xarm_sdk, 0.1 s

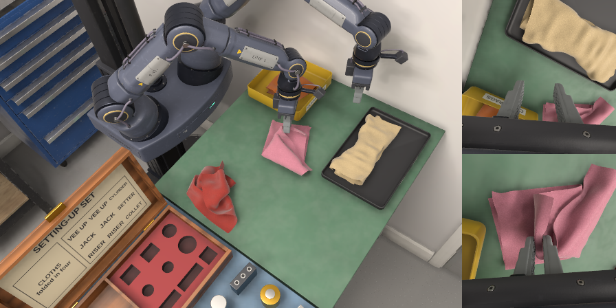R 457 100 56, 10 -21 -97, 41 -88 23, 10. L 598 249 161, 0 0 -100, 39 -92 0, 40. Camera 889 -548 1091, -41 38 -83, 78 62 -10
right.set_servo_cartesian([456.8, 100.0, 56.3, 166.5, -0.1, 25.0])
right.set_gripper_position(80)
left.set_servo_cartesian([597.8, 248.7, 161.4, 179.9, 0.0, 23.1])
left.set_gripper_position(306)

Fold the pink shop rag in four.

right.set_servo_cartesian([454.9, 103.6, 52.3, 166.2, -0.1, 24.9])
right.set_gripper_position(42)
left.set_servo_cartesian([597.8, 248.5, 161.5, 180.0, 0.0, 23.1])
